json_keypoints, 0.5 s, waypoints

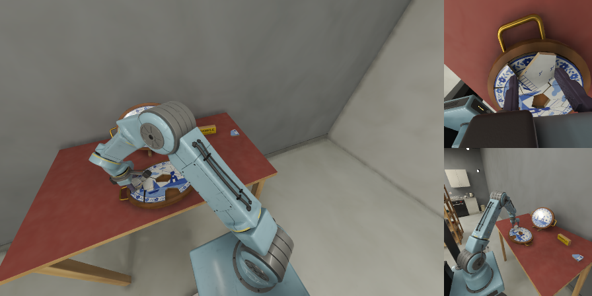R 482 371 62, 1 1 -100, 99 -11 0, 55. Base. Camera 15 152 626, 66 -29 -69, -40 -92 0
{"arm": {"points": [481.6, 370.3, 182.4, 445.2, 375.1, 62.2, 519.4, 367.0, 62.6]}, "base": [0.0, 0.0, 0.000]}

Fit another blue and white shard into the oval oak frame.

{"arm": {"points": [477.4, 249.9, 175.5, 443.8, 237.4, 55.3, 511.7, 263.1, 55.6]}, "base": [0.0, 0.1, 0.000]}
